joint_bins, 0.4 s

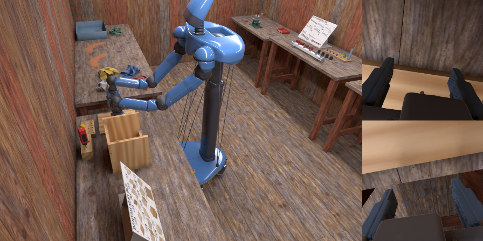R joints 6 36 70 0 -104 -94, 638 -276 68, 2 0 -100, 100 -3 2, 80. L joints -17 42 58 0 -99 105, 649 43 68, 2 -1 -100, 100 -3 2, 80. Torso joints 612. Base. Camera 758 1666 1300, -28 -75 -60, -94 33 2

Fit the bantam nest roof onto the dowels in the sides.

128 128 124 128 129 128 216 128 128 125 128 129 128 217 128 128 128 128
